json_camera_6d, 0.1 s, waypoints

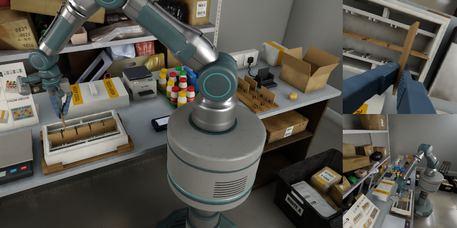R -452 0 1066, -1 81 58, -91 23 -34, 3. Base. Camera 790, 1 -81 -58
{"arm": {"position": [-0.452, 0.000, 1.066], "rotation": [0.411, 0.535, -0.738, -0.912, 0.235, -0.337], "gripper": 0.003}, "base": [0.000, 0.000, 0.000]}

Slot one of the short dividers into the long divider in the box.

{"arm": {"position": [-0.471, 0.007, 1.062], "rotation": [0.412, 0.530, -0.741, -0.911, 0.234, -0.339], "gripper": 0.000}, "base": [0.000, 0.000, 0.000]}
